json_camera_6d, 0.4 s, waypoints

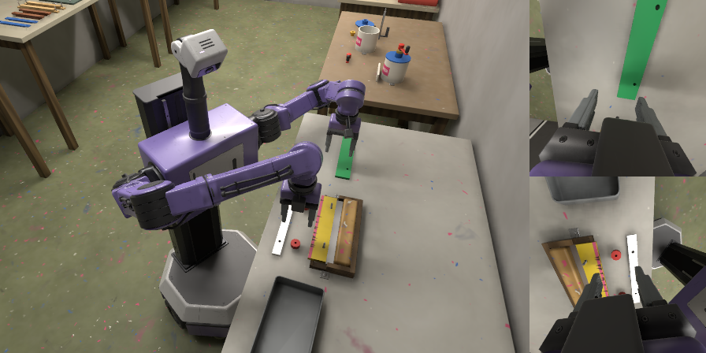R 88 111 955, -1 71 70, -98 -16 15, 59. L 251 -91 1204, -2 72 70, 96 20 -18, 68. Base. Camera 871, 1 -71 -70
{"right": {"position": [0.088, 0.111, 0.955], "rotation": [-0.221, 0.682, -0.697, -0.975, -0.164, 0.149], "gripper": 0.059}, "left": {"position": [0.251, -0.091, 1.204], "rotation": [0.270, -0.666, 0.695, 0.963, 0.201, -0.181], "gripper": 0.068}, "base": [0.000, 0.000, 0.000]}

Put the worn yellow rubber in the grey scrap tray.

{"right": {"position": [0.173, 0.118, 1.028], "rotation": [-0.262, 0.674, -0.690, -0.965, -0.192, 0.179], "gripper": 0.059}, "left": {"position": [0.299, -0.112, 1.273], "rotation": [0.268, -0.673, 0.690, 0.963, 0.197, -0.182], "gripper": 0.068}, "base": [0.000, 0.000, 0.000]}
